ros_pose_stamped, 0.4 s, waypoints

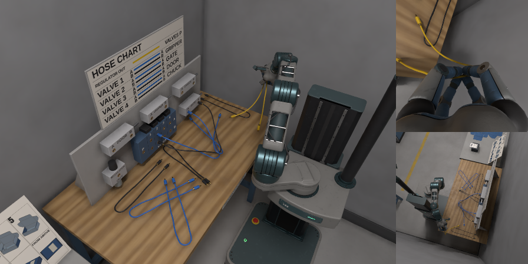R -382 -365 258, -48 -35 -80, -85 39 34, 3, tips 0 -10 157, 13 0 157, 0 11 157, -11 0 157. Base. Camera 967 29 1146, -62 -38 -69, -53 85 1
pose: {position: {x: -0.3816, y: -0.3645, z: 0.2578}, orientation: {x: 0.550, y: -0.774, z: 0.005, w: 0.314}}
gripper: {position: 0.0026}
thumb: {thumb_x: 0.0000, thumb_y: -0.0103, thumb_z: 0.1568}
index: {index_x: 0.0134, index_y: 0.0000, index_z: 0.1566}
middle: {middle_x: 0.0000, middle_y: 0.0113, middle_z: 0.1571}
ring: {ring_x: -0.0114, ring_y: 0.0000, ring_z: 0.1569}
base: {forward: 0.0000, left: 0.0000, turn_left: 0.000}

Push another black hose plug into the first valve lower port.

pose: {position: {x: -0.3033, y: -0.3645, z: 0.2882}, orientation: {x: 0.713, y: -0.624, z: -0.020, w: 0.320}}
gripper: {position: 0.0000}
thumb: {thumb_x: 0.0000, thumb_y: -0.0044, thumb_z: 0.1538}
index: {index_x: 0.0045, index_y: 0.0000, index_z: 0.1517}
middle: {middle_x: 0.0000, middle_y: 0.0014, middle_z: 0.1521}
ring: {ring_x: -0.0014, ring_y: 0.0000, ring_z: 0.1518}
